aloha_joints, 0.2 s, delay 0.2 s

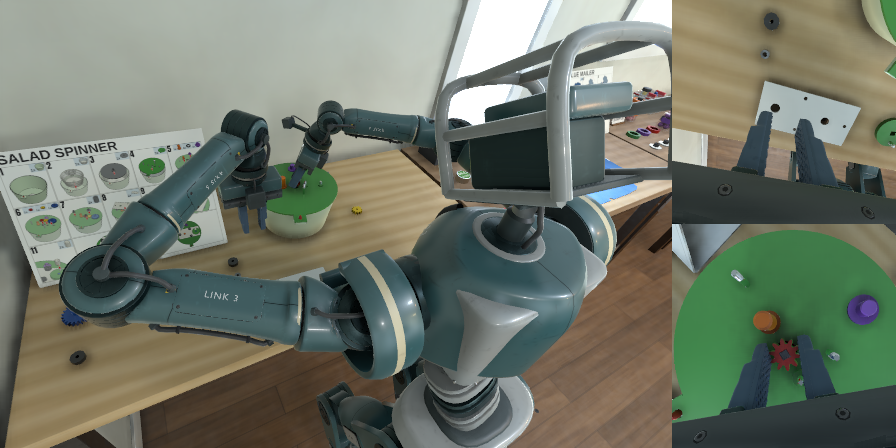R joints 97 -1 -89 63 -87 70 8, 554 124 143, 22 33 -92, 83 -55 0, 27. L joints 122 68 -99 119 -70 103 -128, 358 292 201, -1 1 -100, 0 -100 -1, 23. Torso joints 376. Base. Camera -164 407 695, 63 -38 -68, -44 -89 9
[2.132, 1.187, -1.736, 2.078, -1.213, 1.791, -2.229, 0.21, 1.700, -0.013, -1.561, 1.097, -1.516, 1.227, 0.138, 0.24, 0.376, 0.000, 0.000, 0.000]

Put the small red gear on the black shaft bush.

[2.132, 1.187, -1.736, 2.078, -1.213, 1.791, -2.229, 0.21, 1.693, -0.011, -1.565, 1.101, -1.521, 1.220, 0.141, 0.38, 0.376, 0.000, 0.000, 0.000]
